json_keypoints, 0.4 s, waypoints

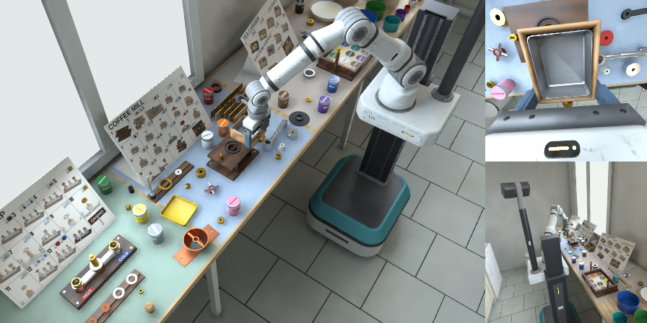R 586 -340 175, 0 -1 -100, -100 2 0, 89. Base. Camera 1508 260 1410, -50 -36 -78, -58 81 0
{"arm": {"points": [586.6, -338.9, 294.6, 640.4, -341.0, 174.3, 531.7, -338.5, 174.8]}, "base": [0.0, 0.0, 0.000]}

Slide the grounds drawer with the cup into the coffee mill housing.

{"arm": {"points": [616.1, -267.5, 227.0, 664.9, -270.5, 106.7, 566.1, -265.7, 107.2]}, "base": [-0.1, 0.0, 0.001]}
